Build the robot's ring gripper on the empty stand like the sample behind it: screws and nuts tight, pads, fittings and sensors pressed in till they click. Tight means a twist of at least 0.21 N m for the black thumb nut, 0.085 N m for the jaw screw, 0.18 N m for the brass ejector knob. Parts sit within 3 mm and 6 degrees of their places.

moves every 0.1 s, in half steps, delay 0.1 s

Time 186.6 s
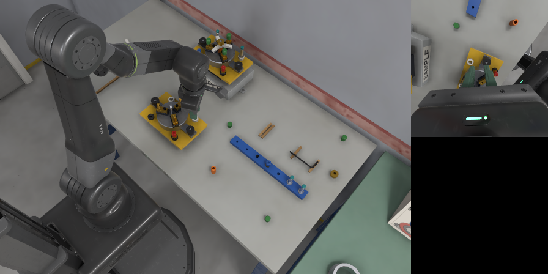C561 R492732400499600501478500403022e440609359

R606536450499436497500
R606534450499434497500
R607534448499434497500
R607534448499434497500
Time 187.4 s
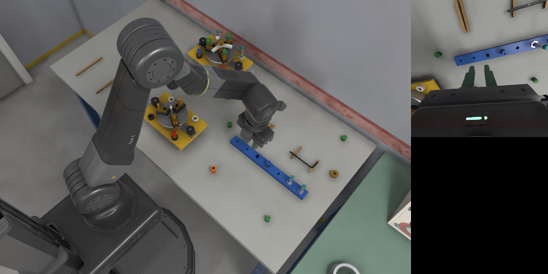C561 R536747379499600501564501423022e473622363

R511520493498490499500
R501508498
R498500499501500498500
hold
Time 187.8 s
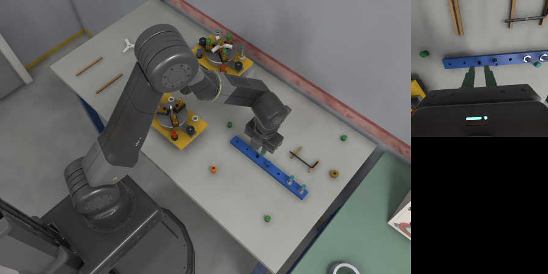C561 R541752377499600500572501431022e479626364

hold
hold
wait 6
R497508501
R497520501
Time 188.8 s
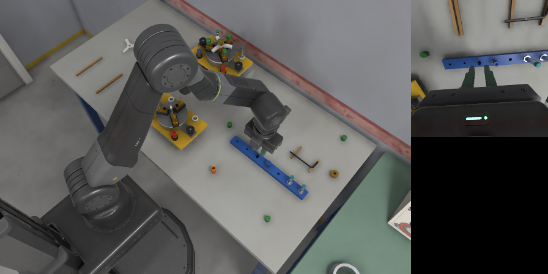C561 R541752377500600501572500430022e479625364

R498534499
R496540499
R496534499
R498522499
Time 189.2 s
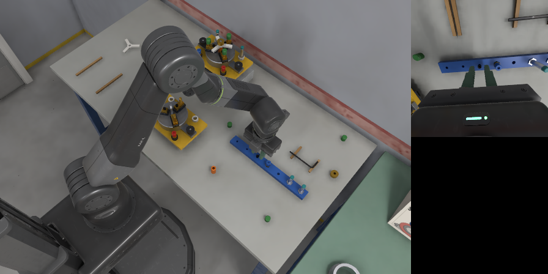C561 R541758377500600500572501430022e482629366

R498508499
hold
hold
R498500499498500499478
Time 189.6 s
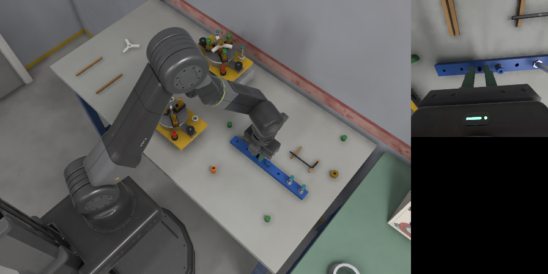C561 R540762377500600501572500430022e484630366

hold
R497498501500500500500
hold
hold
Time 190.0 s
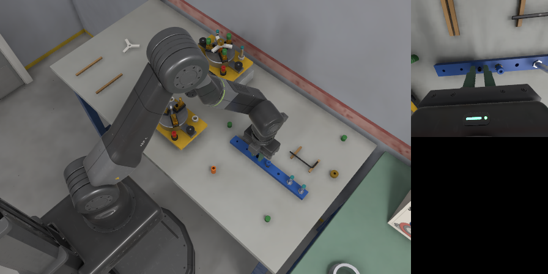C561 R540762377500600500572500431009e484630367

hold
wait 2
R498484499
R496470500500498500500
R483458506500490500500
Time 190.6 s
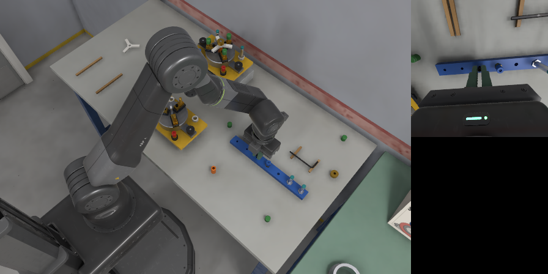C561 R540760377500600500572500431009e483630366

R463452514500476500500
R435448525500458500500
R410448535500442500500
R397452541500434500500
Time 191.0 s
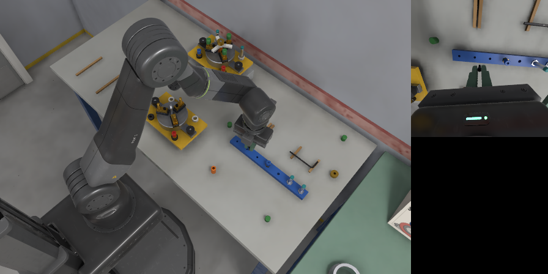C561 R531750381500600500586500449009e473623365

R393454541500432500500
R393458541499430502500
R393458541499430502500
R393460541501430503500
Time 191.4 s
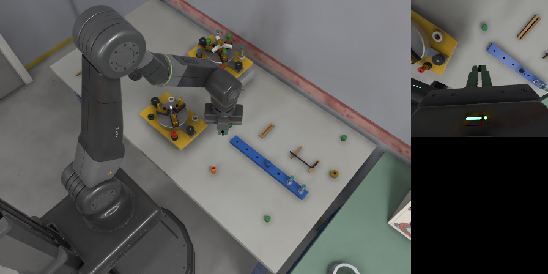C561 R508740391500600499600500498009e455614363

R393462541502428501500
R392466543500428500500
R392472543499430502500
R403484539499436502500
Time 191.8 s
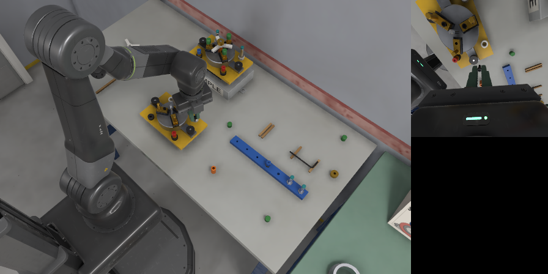C561 R485732400501600499587499549009e438608358

R420494532501446503500
R447506521501464503500
R474514512502482501500
R490514505
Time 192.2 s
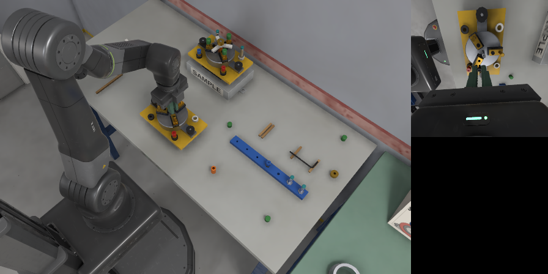C561 R471732406500600500566500575009e430606356

R497504501500498500500
hold
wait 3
R501500498
R503502499
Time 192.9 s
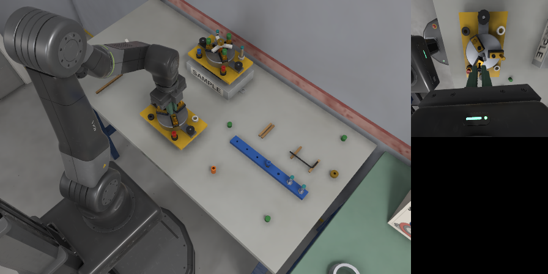C561 R470733406500600500564500577009e431607357

hold
hold
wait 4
R499508497
R499518497
